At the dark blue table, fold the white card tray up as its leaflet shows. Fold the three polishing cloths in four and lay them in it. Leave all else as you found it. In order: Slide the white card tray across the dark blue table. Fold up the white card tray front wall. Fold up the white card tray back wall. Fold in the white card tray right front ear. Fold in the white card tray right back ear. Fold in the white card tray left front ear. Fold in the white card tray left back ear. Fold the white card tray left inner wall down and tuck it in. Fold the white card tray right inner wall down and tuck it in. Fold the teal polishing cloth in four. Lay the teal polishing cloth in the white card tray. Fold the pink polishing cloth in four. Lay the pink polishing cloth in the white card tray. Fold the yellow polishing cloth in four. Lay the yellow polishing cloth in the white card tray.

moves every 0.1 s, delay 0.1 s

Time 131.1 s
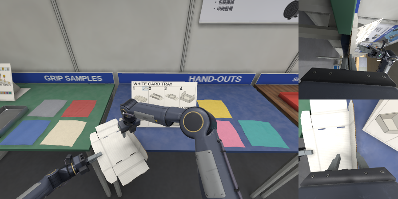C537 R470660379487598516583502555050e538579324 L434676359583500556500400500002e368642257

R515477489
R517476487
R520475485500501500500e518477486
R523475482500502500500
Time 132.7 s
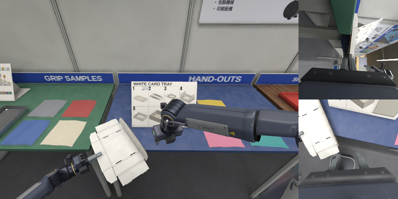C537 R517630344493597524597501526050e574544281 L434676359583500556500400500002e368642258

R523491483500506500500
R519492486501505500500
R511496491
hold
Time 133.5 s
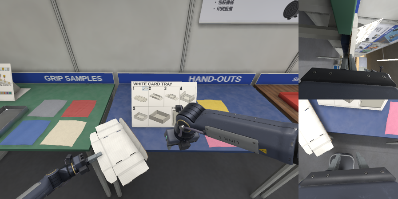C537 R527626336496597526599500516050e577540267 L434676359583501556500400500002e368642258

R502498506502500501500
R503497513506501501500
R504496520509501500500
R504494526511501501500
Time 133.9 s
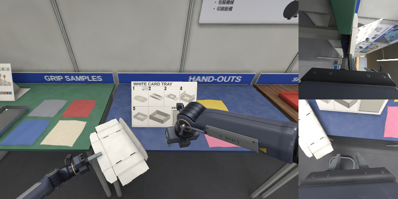C537 R528626341496595531599499516050e577540267 L434676359583501556500400500002e368642258

R505492532514500502500
R505488536517499502500
R504485540519498502500
R501481541520497503500
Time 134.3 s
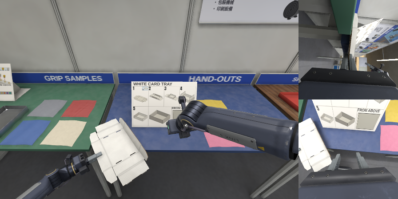C537 R529622355494586550599498516050e578541268 L434676359583501556500400500002e368642258

R499478542522495504500
R496476539522493504500
R492475535521489504500
R488475529520486504500
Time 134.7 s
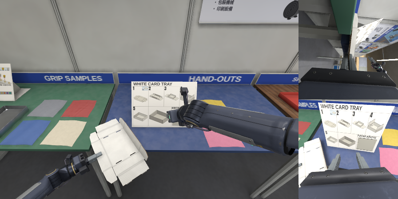C537 R528613373484567573597497524050e577541271 L434676359583501556500400500002e368642258

R486476522518484504500
R483479514515481503500
R482483506513479502500
R484486499510478500500
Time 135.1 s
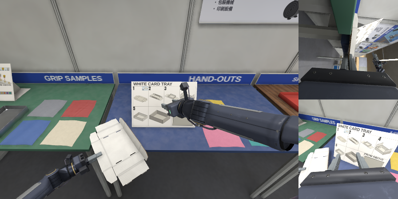C537 R521604382461547580588493547050e578542273 L434676359583501556500400500002e368642258

R488491493506479498500e499500500
R490497486502479495500e501500500
R497504483500480493500e501500500
R502510480497482491500e500500499
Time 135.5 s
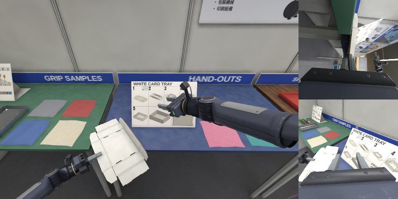C537 R516602378440544567569485571050e578542273 L434676359583501556500400500002e368642258

R508516478494483489500e500500499
R516521476491485487500
R522524476489488485500
R528525476488490484500e501500500
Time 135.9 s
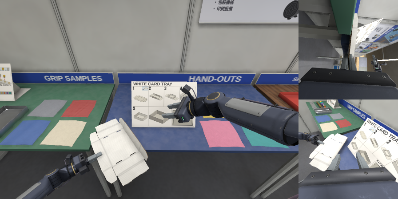C537 R520609369435560547548484587050e578542272 L434676359583501556501400500002e368642258

R532524477488492484500e503501500
R537523477487495483500e502501500
R538520479487497483500
R537516482489498484500
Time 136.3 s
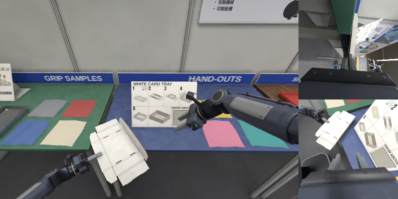C537 R534620359449582527535491593050e578542272 L434676359583501556500400500002e368642258

R535513483490499485500
R532510485491501487500
R529507487492501489500
R524505490494501491500
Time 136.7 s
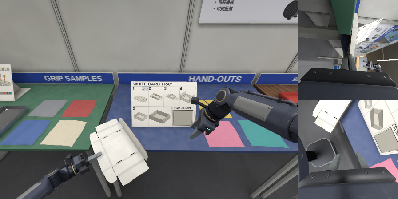C537 R549625352467593514534498594050e578542272 L434676359583501556500400500002e368642258

R518503493496501493500
R511501495498501495500
R505500497499500498500
hold
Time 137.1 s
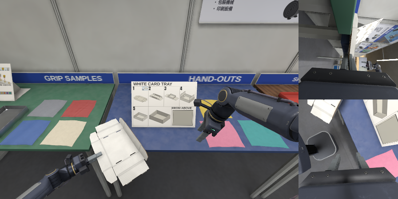C537 R556626350476597509535500594050e577541271 L434676359583501556501400500002e368642258

hold
hold
L500499499498500503500
L500498499496500506500
L501497499494500509500
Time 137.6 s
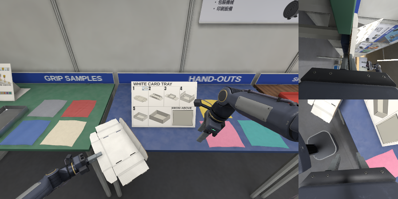C537 R556626350476597509535500594050e577541272 L434676359583502556502400501002e367641258

L501497499493500510500
L501497499493500511500
L501497499493500511500
L501497499492501511500
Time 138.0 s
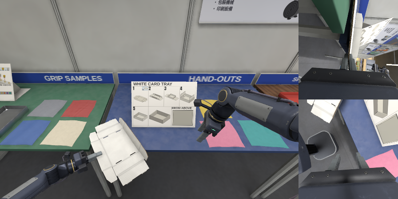C537 R556626350476597509535500594050e577541272 L434675359581519555516402510002e365629260

L501497499492501511500
L501497500492501512500
L502498499492500512500
L502498499492500512500
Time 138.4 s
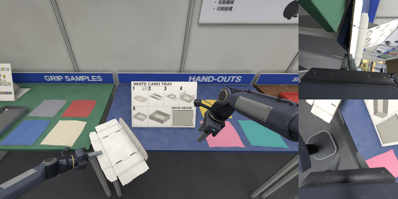C537 R556626350476597509535500594050e577541272 L434674359577537552531407520002e365613265

L501498499492501512500
L501498500492501512500
L502498500492500511500
L502497500492500511500
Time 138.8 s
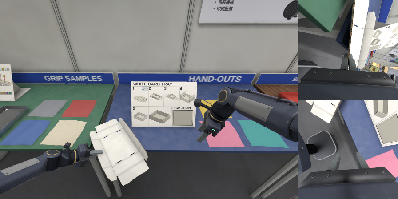C537 R556626350476597509535500594050e577541272 L434673359570554547545416530002e370596272

L502497499492501511500
L502498499492501512500
L502498499492500512500
L502498500491500512500
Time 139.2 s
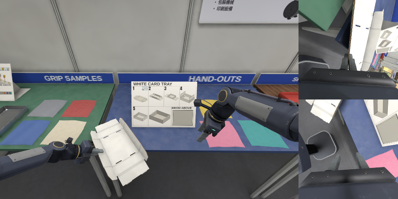C537 R556626350476597509535500594050e577541271 L435673359560569541558428538002e378581280

L501498500492500512500
L501498500492501511500
L501498500492500512500
L502498500491500512500
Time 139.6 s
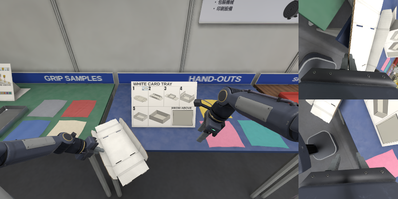C537 R556626350476597509535500594050e577541271 L435672360547582532568443545002e390569287

L502498500491500512500
L502499500492500512500
L502499500492500512500
L502499500491500512500
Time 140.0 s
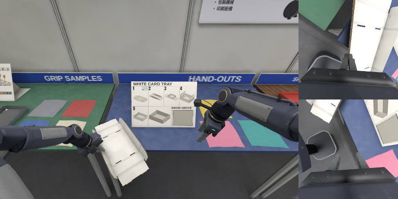C537 R556626350476597509535500594050e577541271 L436671360532592523577461551002e404561294

L502499500491500512500
L502499500492501511500
L502500500492501511500
L502500500491500512500
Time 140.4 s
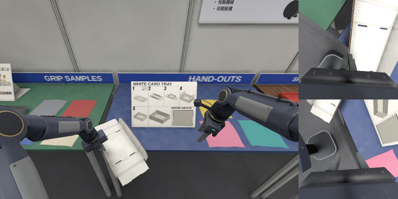C537 R556626350476597509535500594050e577541271 L437671361516598512582480554002e415558300

L502499500491500512500
L502499500492500511500
L502500500492500511500
L502500500492500512500
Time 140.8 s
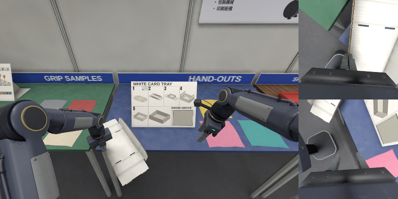C537 R555626350476597509535500594050e577541271 L437671361499600500583501556002e425558305

L502500500492500512500
L502500500492501511500
L502500500492501511500
L502500500492500511500
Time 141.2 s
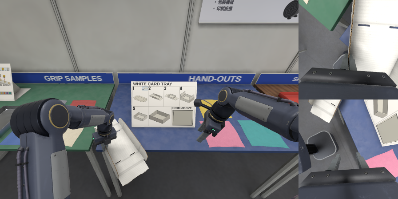C537 R555626350476597509535500594050e577541271 L438671362482598489581521554002e435561311

L502500500491500512500
L502501500491500512500
L502501500492500512500
L501501500492500511500
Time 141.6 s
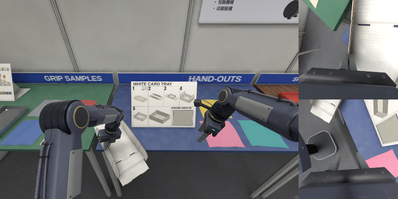C537 R555626349476597509535500594050e577541271 L439671362465591478576541551002e445566317

L501501500492500511500
L501501500492500511500
L502501500492500511500
L501501500492501511500
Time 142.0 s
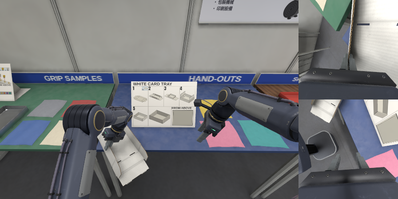C537 R555626349476597509535500594050e577541271 L440671363451581468567558546002e453574322

L500501500493501510500
L500501499493500509500
L500501499495500507500
L500500499
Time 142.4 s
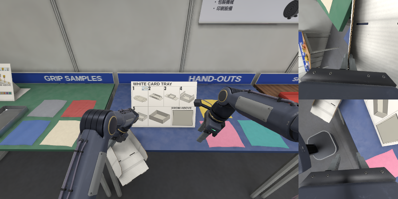C537 R555626349476597509535500594050e577541271 L440672363440569461558572539002e460583326

hold
hold
hold
hold
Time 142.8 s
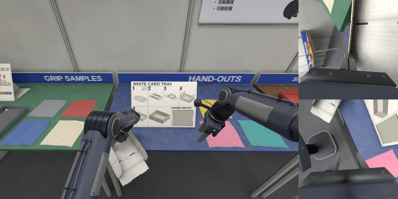C537 R555626349476597509535500594050e577541271 L440672363438567459556574537002e461584327

hold
hold
hold
hold
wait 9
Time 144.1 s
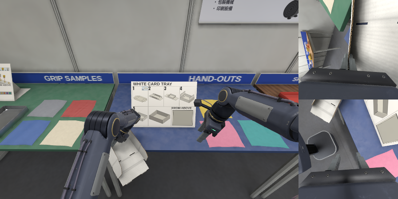C537 R555626349476597509535500594050e577541271 L440672363438567459556574537002e461584327

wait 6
L499500499501500499500
L498499498502500496500
L498499498503500495500
L498499498503500495500
L498499499503500494500
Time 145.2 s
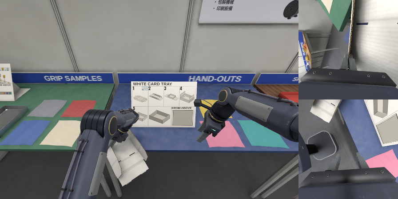C537 R555626349476597509535500594050e577541271 L440672363441571462559570539002e459581326

L498498499504500493500
L498498498505500493500
L499499498505500493500e484488494
L499499498505500492500
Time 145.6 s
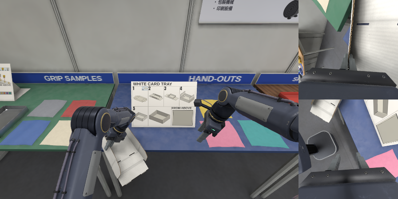C537 R555626349476597509535500594050e577541271 L439672363448579467565562543002e455576323

L498498498505500491500
L498498498505500491500
L498499498505500491500
L498499498506499491500
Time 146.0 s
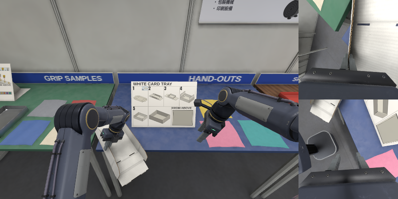C537 R555626349476597509535500594050e577541271 L439671362459587473573549548002e447570320

L498498498506499491500
L498498498506500491500
L498499498506500490500
L498499498507500489500
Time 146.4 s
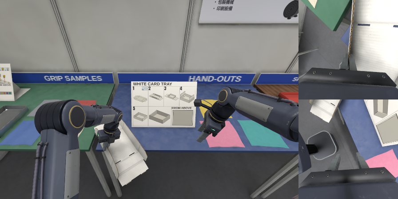C537 R555626349476597509535500594050e577541271 L438671362471594481578535552002e440564315

L498499498507500489500
L498499498507500489500
L498499498507499490500
L500499497506498490500
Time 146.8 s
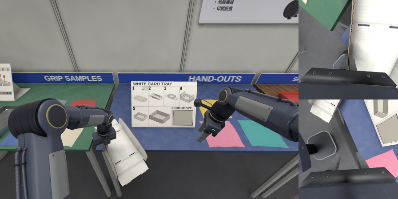C537 R555626349476597509535500594050e577541271 L438671362487599492583516554002e432560310

L503499497506497491500
L509499494504493495500
L516498492501489498500
L521498492500487500500
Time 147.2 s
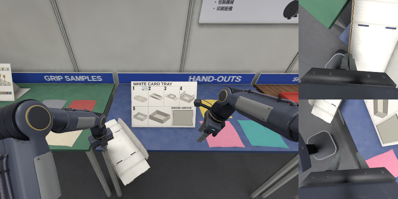C537 R556626350476597509535500594050e577541271 L439671360499600500580501560002e427558305

L522499493500487500500
L524499493499487500500
L526499493499487500500
L527499493500488500500
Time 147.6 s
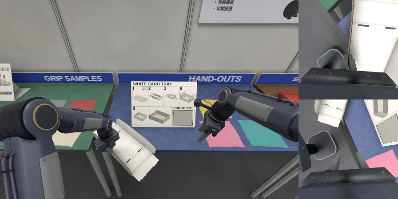C537 R555626350476597509535500594050e577541271 L449670358499600500567501574002e433555305

L527499494500488500500
L528499494500487500500
L528499495500488500500
L528499495500489500500
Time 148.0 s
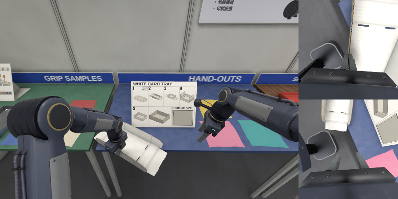C537 R555626350476597509535500594050e577541271 L460670355499600499551501586002e441554305

L527500496500489500500
L527500496500489500500
L527500497500489500500
L526500497500489500500
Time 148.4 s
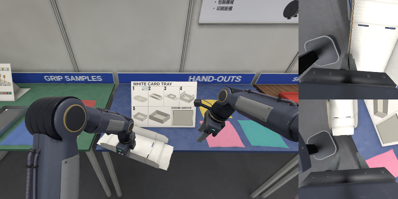C537 R555626350476597509535500594050e577541271 L472670353499600499536501593002e450554306

L525500498500490500500
L524500498500491500500
L524500498500491500500e513504502
L522500498500492500500e512504502
